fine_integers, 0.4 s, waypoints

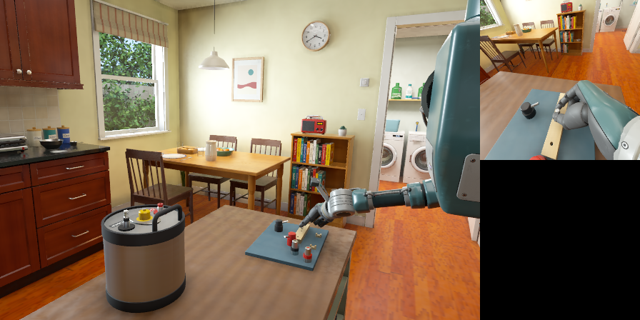R 428 -518 878, 68 1 -74, 2 -100 0, 0, tips 15 37 125, 16 57 126, 6 44 70, -10 41 62, -21 40 55. Base. Camera 147 521 1310, 46 -87 -19, -88 -47 2
42762,-51764,87808,-29263,-257,-11388,0,1495,3700,12459,1591,5683,12551,647,4407,6985,-979,4059,6172,-2118,3964,5549,0,0,0

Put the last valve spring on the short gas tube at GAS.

45930,-46426,93664,-28829,-1803,-11302,0,1593,4621,12167,1698,4776,12253,650,4412,6558,-978,4107,5848,-2135,4086,5253,-5,-5,0
